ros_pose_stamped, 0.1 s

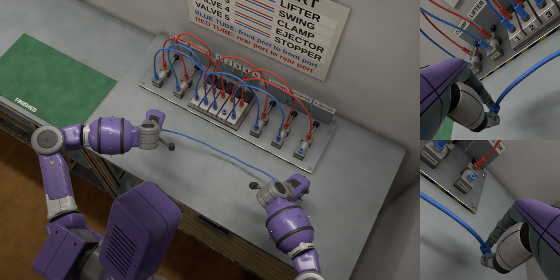R 596 -265 86, 1 -27 -96, 98 -18 6, 1, tips 13 35 124, 16 59 126, 6 45 63, -10 43 56. L 561 281 87, -3 27 -96, -95 -31 -6, 2, tips 14 -35 125, 16 -59 126, 6 -45 63, -10 -42 56. Base. Camera 64 -297 1482, 36 25 -90, 52 -86 -3
right_pose: {position: {x: 0.5964, y: -0.2646, z: 0.0864}, orientation: {x: 0.763, y: 0.632, z: -0.084, w: 0.108}}
right_gripper: {position: 0.0014}
right_thumb: {thumb_x: 0.0131, thumb_y: 0.0352, thumb_z: 0.1241}
right_index: {index_x: 0.0165, index_y: 0.0585, index_z: 0.1258}
right_middle: {middle_x: 0.0064, middle_y: 0.0446, middle_z: 0.0631}
right_ring: {ring_x: -0.0102, ring_y: 0.0428, ring_z: 0.0560}
left_pose: {position: {x: 0.5612, y: 0.2814, z: 0.0865}, orientation: {x: -0.805, y: 0.577, z: 0.090, w: 0.103}}
left_gripper: {position: 0.0015}
left_thumb: {thumb_x: 0.0137, thumb_y: -0.0352, thumb_z: 0.1248}
left_index: {index_x: 0.0157, index_y: -0.0586, index_z: 0.1264}
left_middle: {middle_x: 0.0064, middle_y: -0.0448, middle_z: 0.0628}
left_ring: {ring_x: -0.0099, ring_y: -0.0423, ring_z: 0.0561}
base: {forward: 0.0000, left: 0.0000, turn_left: 0.000}

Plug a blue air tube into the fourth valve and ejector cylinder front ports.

right_pose: {position: {x: 0.6000, y: -0.2617, z: 0.1031}, orientation: {x: 0.769, y: 0.636, z: -0.022, w: 0.053}}
right_gripper: {position: 0.0000}
right_thumb: {thumb_x: 0.0156, thumb_y: 0.0469, thumb_z: 0.1205}
right_index: {index_x: 0.0176, index_y: 0.0460, index_z: 0.1211}
right_middle: {middle_x: 0.0064, middle_y: 0.0451, middle_z: 0.0628}
right_ring: {ring_x: -0.0102, ring_y: 0.0433, ring_z: 0.0561}
left_pose: {position: {x: 0.5693, y: 0.2755, z: 0.1028}, orientation: {x: -0.811, y: 0.582, z: 0.026, w: 0.051}}
left_gripper: {position: 0.0000}
left_thumb: {thumb_x: 0.0163, thumb_y: -0.0479, thumb_z: 0.1211}
left_index: {index_x: 0.0179, index_y: -0.0448, index_z: 0.1215}
left_middle: {middle_x: 0.0064, middle_y: -0.0449, middle_z: 0.0626}
left_ring: {ring_x: -0.0099, ring_y: -0.0420, ring_z: 0.0562}
